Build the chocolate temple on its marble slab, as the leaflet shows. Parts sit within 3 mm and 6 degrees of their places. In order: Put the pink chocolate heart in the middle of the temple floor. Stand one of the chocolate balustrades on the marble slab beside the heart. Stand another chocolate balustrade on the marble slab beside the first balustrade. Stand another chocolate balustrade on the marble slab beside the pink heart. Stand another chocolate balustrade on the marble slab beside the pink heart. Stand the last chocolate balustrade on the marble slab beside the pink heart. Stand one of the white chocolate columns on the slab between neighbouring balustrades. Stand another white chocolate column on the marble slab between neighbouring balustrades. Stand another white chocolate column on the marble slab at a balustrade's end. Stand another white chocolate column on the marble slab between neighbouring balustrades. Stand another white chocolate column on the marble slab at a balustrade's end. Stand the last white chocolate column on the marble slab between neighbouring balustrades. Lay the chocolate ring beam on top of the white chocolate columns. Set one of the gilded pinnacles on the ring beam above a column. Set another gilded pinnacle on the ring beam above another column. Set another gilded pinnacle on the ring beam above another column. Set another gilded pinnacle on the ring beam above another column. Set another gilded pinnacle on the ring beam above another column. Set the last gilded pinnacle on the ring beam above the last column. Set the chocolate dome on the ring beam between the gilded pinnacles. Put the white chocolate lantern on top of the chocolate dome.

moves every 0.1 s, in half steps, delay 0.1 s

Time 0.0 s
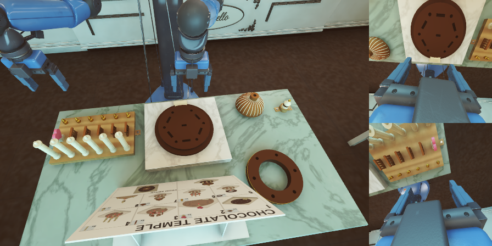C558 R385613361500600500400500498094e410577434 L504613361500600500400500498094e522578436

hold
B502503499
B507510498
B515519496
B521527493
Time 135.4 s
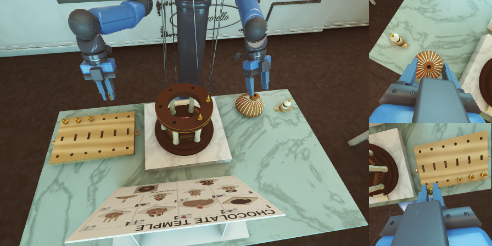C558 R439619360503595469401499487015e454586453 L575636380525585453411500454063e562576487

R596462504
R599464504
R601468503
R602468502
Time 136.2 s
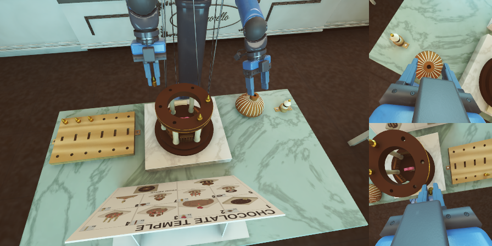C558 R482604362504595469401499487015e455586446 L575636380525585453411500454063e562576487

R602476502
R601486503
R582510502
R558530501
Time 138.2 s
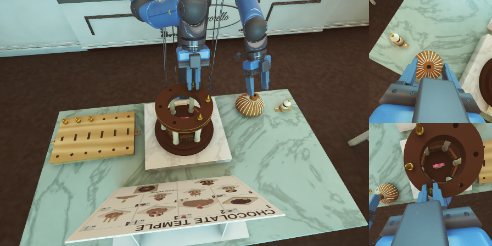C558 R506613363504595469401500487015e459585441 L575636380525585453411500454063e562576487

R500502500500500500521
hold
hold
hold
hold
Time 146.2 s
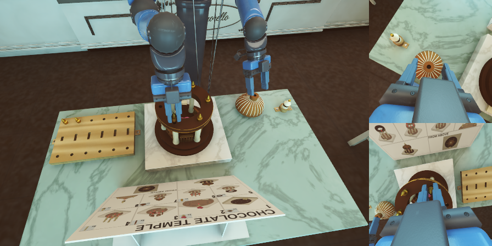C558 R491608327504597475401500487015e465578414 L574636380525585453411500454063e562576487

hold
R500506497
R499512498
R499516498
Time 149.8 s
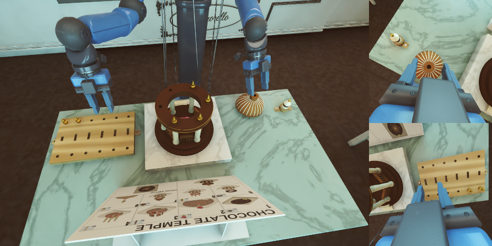C558 R425623345505595469401501486036e449585436 L575636380525585452411500454063e562576487

R405534526496502501500
R407536525
R408538526498500501500
R408544526497500503500
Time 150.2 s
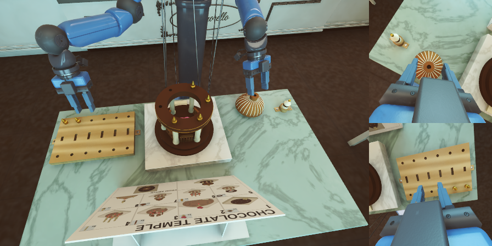C558 R406630350505594467401500487036e445585437 L575636380524585453411500454063e562576487

R414552524
R424566521498500501500
R439574517497500500500
R460576512
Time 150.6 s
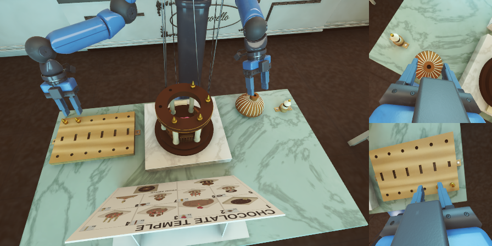C558 R388646355505593464401501487036e440584435 L574636380525585453411500454063e562576487

R483570504
R496554501
R500532500
R500516500
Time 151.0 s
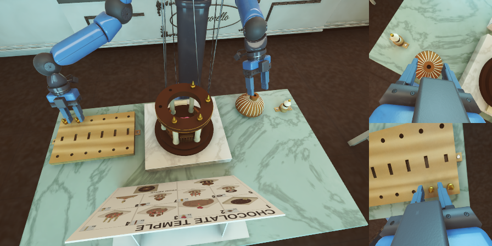C558 R387656355505593464401500487036e438583433 L575636380525585453411500454063e562576487

hold
hold
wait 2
R503500500500500500474
hold
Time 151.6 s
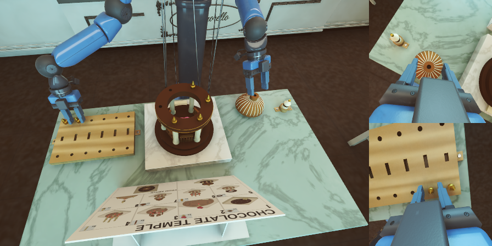C558 R387657355505593464401500487036e438583433 L575636380525585453411500454063e562576487

hold
hold
hold
hold
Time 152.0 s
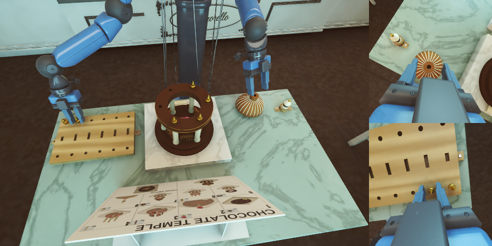C558 R387657355505593464401500487015e438583433 L575636380525585453411500454063e562576487

hold
hold
R500492500
R498478501
R507458502
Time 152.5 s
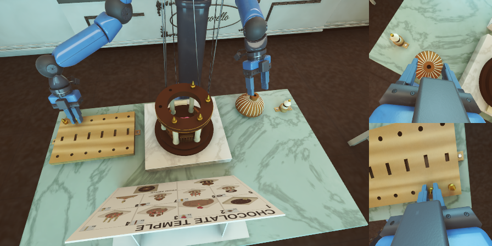C558 R387655355505593464401500487015e438583433 L575636380525585453411500454063e562576487

R521438501
R545430502
R572432503
R591438503
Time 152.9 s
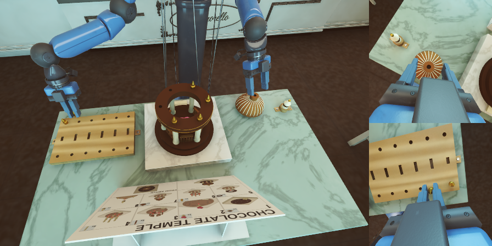C558 R397640356504593464401500487015e445585439 L574636380525585453411500454063e562576487

R598446503
R602452504
R603456503
R603458503
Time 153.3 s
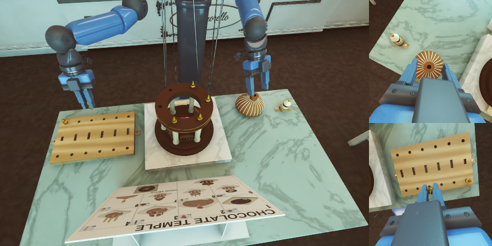C558 R418629357504593464401499487015e453586448 L575636380525585453411500454063e562576487

R605456505
R605456505
R605458505
R603456503
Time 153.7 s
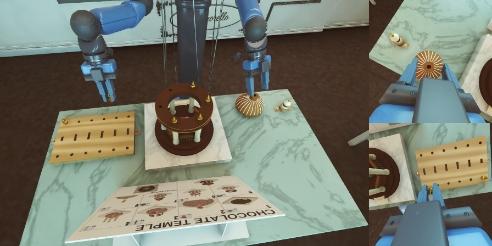C558 R441619358504593464401499487015e454586454 L575636380525585453411500454063e562576487

R603456503
R605456505
R605456505
R603458503
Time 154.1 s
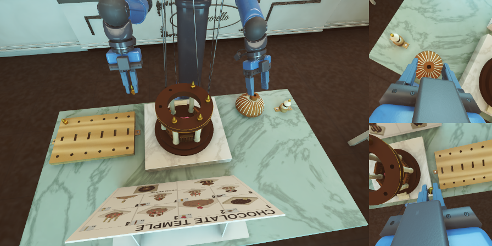C558 R460611359504593464401499487015e453586454 L575636380525585453411500454063e562576487

R606460503
R598470503
R582490502
R558510501
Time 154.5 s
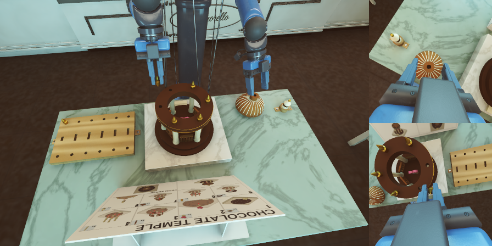C558 R482604360504593464401499487015e454586447 L575636380525585453411500454063e562576487

R528522500
R507522499
hold
hold
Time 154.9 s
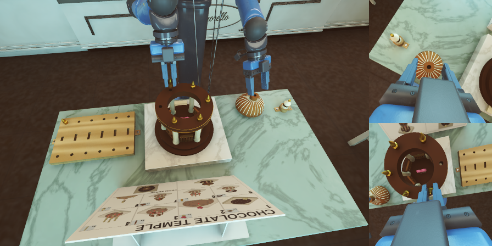C558 R487608360505593464401500487015e454586447 L575636380525585453411500454063e562576487

R500500500
hold
hold
hold
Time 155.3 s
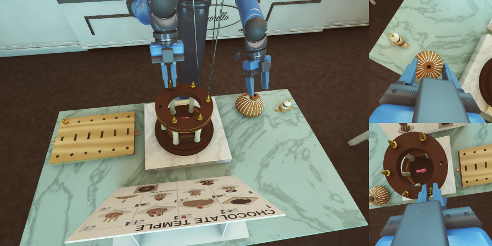C558 R487608360505593464401500487015e454586447 L575636380525585453411500454063e562576487

R500506500
R500514500499500498500
R500516500
R500516500
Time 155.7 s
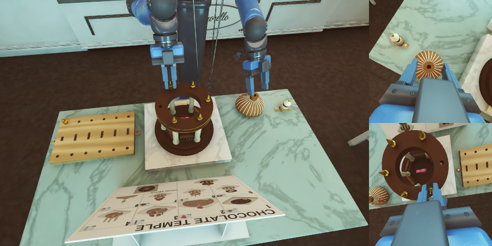C558 R487610360505593464401501487015e454586449 L575636380525585453411500454063e562576487

R498516501
R500514500
R500508500
hold
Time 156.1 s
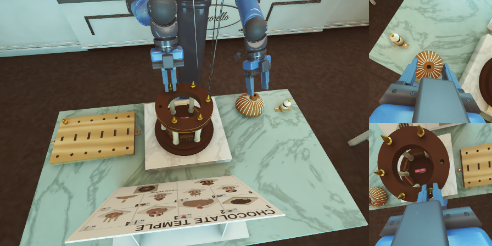C558 R487613360505593464401501487015e453586450 L575636380525585453411500454063e562576487

hold
R500502500500500500521
hold
hold
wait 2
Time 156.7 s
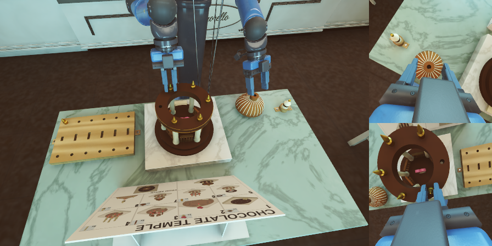C558 R487613360505593464401501487033e453586450 L575636380525585453411500454063e562576487

hold
hold
hold
R500484500
R498468501
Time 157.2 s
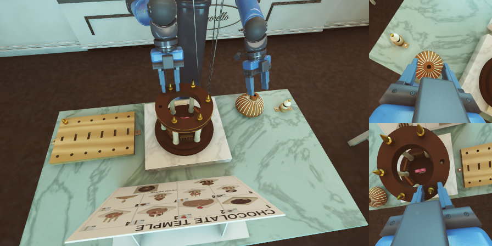C558 R487612360506593464401501487036e453586450 L575636380525585453411500454063e562576487

R488456502
R474452503
R444470507503500500500
R415494510
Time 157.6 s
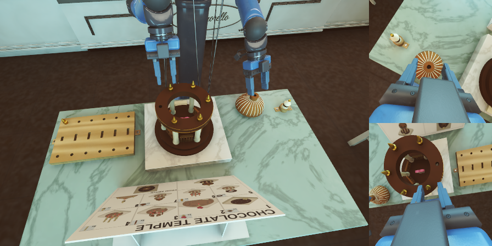C558 R481603361506593464401501487036e454586449 L575636380524585453411500454063e562576487

R401518512
R399530513501500502500
R398536511
R398540508501502502500
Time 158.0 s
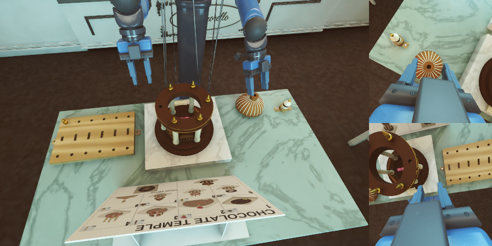C558 R456610363506594465401501486036e453585457 L574636380525584452411500454063e562576487

R400540504
R399540503503500503500
R398540498
R397540497
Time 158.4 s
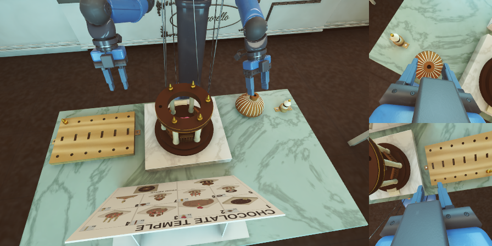C558 R437617364505594467401501486036e455585456 L575636380524585453411500454063e562576487

R397540494
R397538491501502502500
R400538489
R400538486503500503500
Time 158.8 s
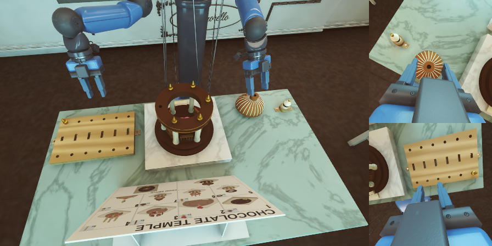C558 R414626362505594467401501487036e452586448 L575636380524585452411500454063e562576487

R398540483
R398540480
R400540479501500502500
R404544478
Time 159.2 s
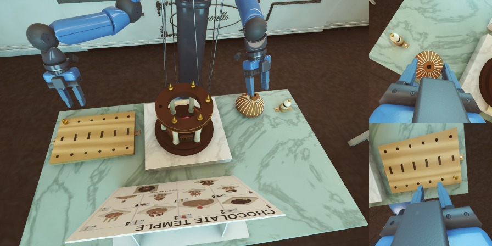C558 R390636357505595468401501486036e442584437 L575636380524585453411500454063e562576487

R410554478503502503500
R421562479
R446568485501500502500
R471568493
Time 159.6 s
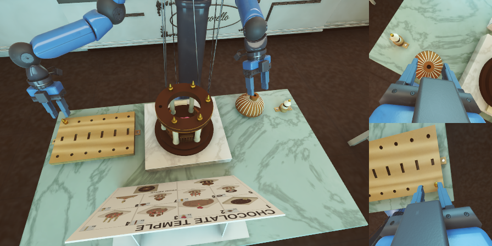C558 R376648354505595469401501487036e430580427 L574636380525585453411500454063e562576487

R490554498
R499536498
R500518500
hold
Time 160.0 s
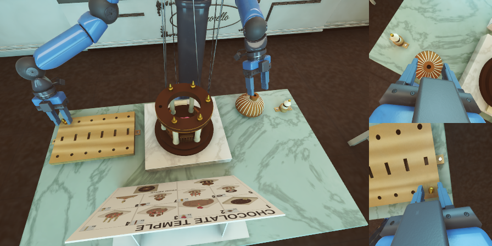C558 R374657353504595469401500487036e427578425 L575636380525585453411500454063e562576487

R500500500
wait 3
R500500500500500500474
hold
hold
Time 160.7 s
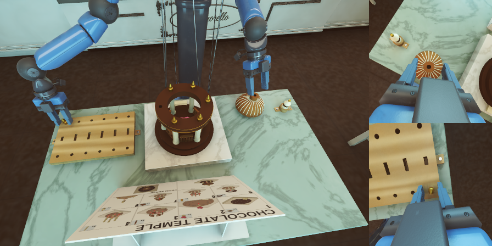C558 R374657353504595469401500487036e427578425 L575636380525585453411500454063e562576487

hold
hold
hold
R500492500
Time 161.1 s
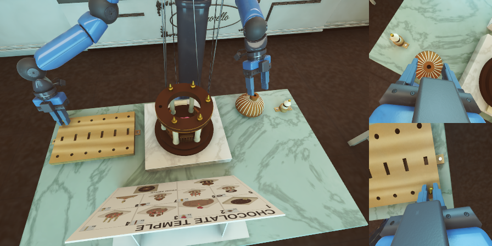C558 R374657353504595469401500487015e427578425 L575636380525585453411500454063e562576487

R500480500
R507462499
R520442499
R542434497
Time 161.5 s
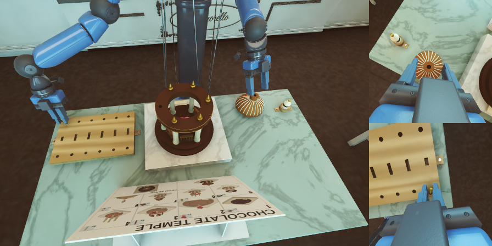C558 R375651353504595469401500487015e430580427 L574636380525585453411500454063e562576487

R566434492
R583440491
R592448489
R596456488
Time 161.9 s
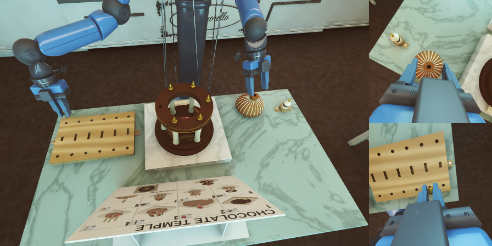C558 R393636352503595469401499487015e440583432 L575636380525585453411500454063e562576487

R599460488
R599460488
R599460488
R601460487
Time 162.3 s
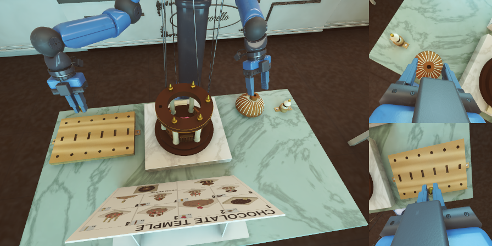C558 R414627349503595469401499487015e447585438 L575636380525585453411500454063e562576487

R601460487
R599460488
R599460488
R599460488
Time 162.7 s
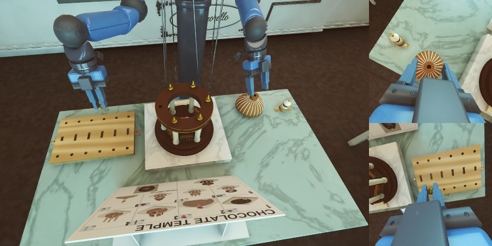C558 R436618347503595469401499487015e451585440 L575636380525585453411500454063e562576487

R599460488
R599460488
R599460488
R599460488
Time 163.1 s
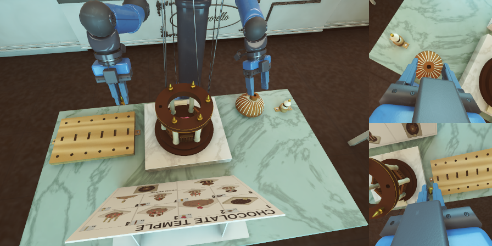C558 R455610345503595469401499487015e454585436 L575636380525585453411500454063e562576487

R601464487
R591476488
R573496492
R547512495
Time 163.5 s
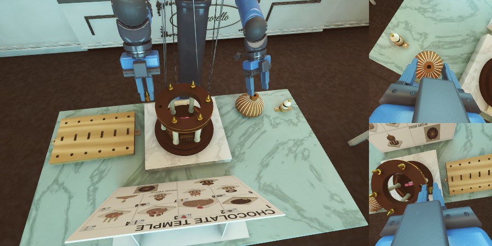C558 R477604343503595469401499487015e458584430 L575636380525585453411500454063e562576487

R522522498
R504520499
R500510500
R500502500
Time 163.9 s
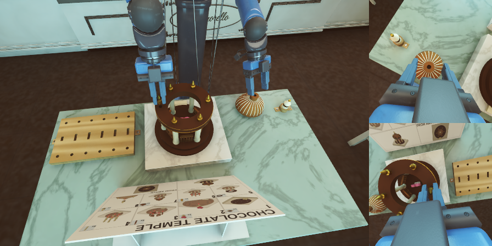C558 R480608342504595469401500487015e458584431 L575636380525585453411500454063e562576487

hold
R500500500
hold
hold
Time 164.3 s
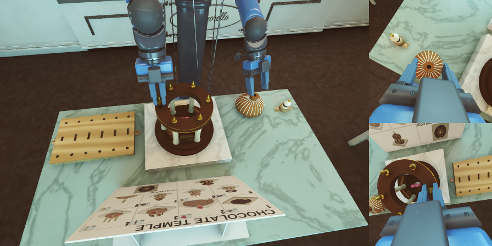C558 R480608342504595469401500487015e458584431 L575636380525585453411500454063e562576487

R500506500
R500514500
R500516500497500500500
R500516500
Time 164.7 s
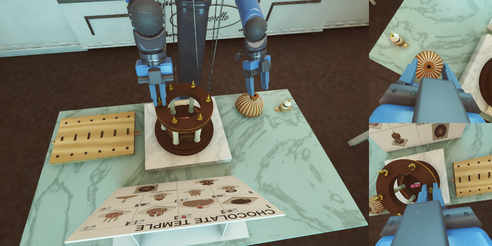C558 R480610342504595469401500487015e458584432 L575636380525585453411500454063e562576487

R501516502500500500500
R500514500
hold
hold
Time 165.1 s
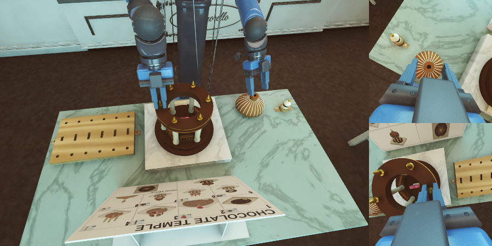C558 R480613342504595469401500487015e458584433 L575636380525585453411500454063e562576487

R500500500
hold
hold
R500500500500500500521
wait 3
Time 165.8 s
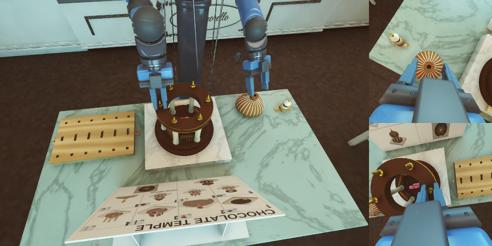C558 R480613342504595468401500487033e458584433 L575636380525585453411500454063e562576487

hold
hold
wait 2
R500486500 L500508500
R498472501 L500518500
